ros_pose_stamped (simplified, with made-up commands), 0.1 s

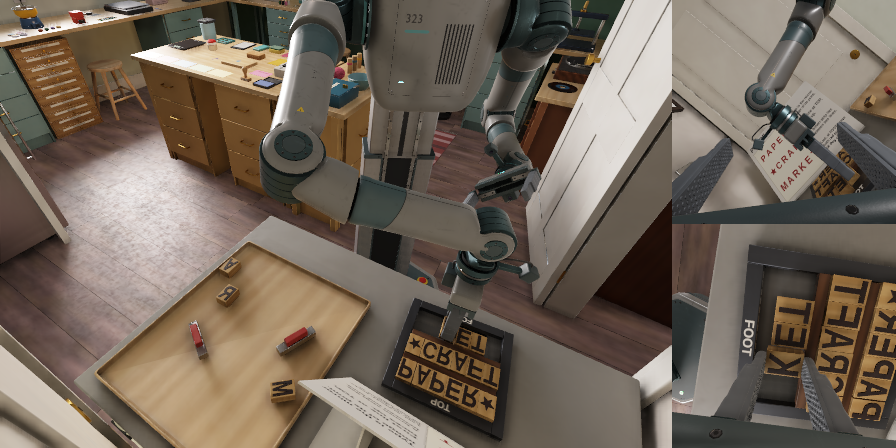R 551 31 888, 0 -1 -100, 90 -43 0, 44. L 360 129 1059, 83 -54 15, -32 -67 -67, 128. Base. Camera 968 -223 1530, -75 1 -66, 0 100 2
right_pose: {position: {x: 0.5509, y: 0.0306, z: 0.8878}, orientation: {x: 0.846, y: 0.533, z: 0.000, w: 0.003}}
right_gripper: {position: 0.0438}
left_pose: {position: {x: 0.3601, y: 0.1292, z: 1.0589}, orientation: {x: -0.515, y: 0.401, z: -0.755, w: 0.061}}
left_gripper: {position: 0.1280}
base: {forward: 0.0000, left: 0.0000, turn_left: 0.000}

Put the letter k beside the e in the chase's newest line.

right_pose: {position: {x: 0.5543, y: 0.0338, z: 0.8768}, orientation: {x: 0.846, y: 0.533, z: 0.001, w: -0.001}}
right_gripper: {position: 0.0340}
left_pose: {position: {x: 0.3601, y: 0.1290, z: 1.0590}, orientation: {x: -0.515, y: 0.402, z: -0.755, w: 0.061}}
